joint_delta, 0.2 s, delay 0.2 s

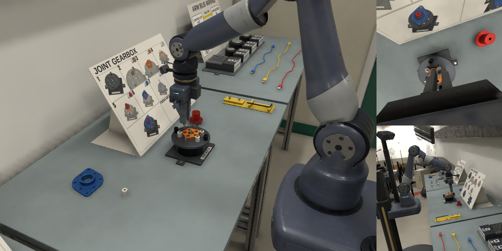R joints 9 31 89 0 59 -9, 494 -68 104, 1 0 -100, -1 -100 0, 13. Torso joints 489. Base. Camera 129 710 584, 36 -78 -51, -91 -41 0

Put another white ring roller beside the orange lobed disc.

R500509503500488500495 B500500500
